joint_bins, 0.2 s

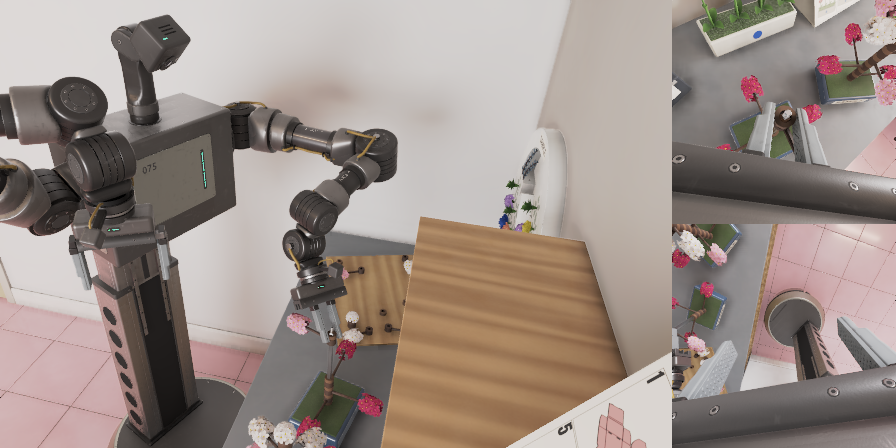R joints 154 41 -118 130 -74 47 -150, 362 -283 539, 0 0 -100, -60 -80 0, 110. L joints 92 18 -105 117 -61 -45 -23, 549 42 272, 61 -28 -74, -42 -91 0, 21. Torso joints 830. Base. Camera 1014 -626 1086, -48 69 -54, 80 60 5

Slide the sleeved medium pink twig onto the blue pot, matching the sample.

128 128 128 128 128 128 128 255 113 130 119 119 151 116 105 42 128 128 128 128
